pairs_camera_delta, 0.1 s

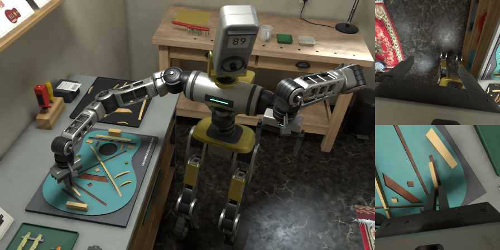R -472 241 1424, -6 79 61, -63 44 -64, 7. L 280 68 1120, -3 77 64, -92 -27 29, 110. Base. Camera 1181, 3 -77 -64

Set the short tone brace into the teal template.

R: position x=+4 y=+15 z=-3 rotation rx=-1.1 ry=-3.8 rz=-1.8 grip=-7 | L: position x=+0 y=+0 z=+0
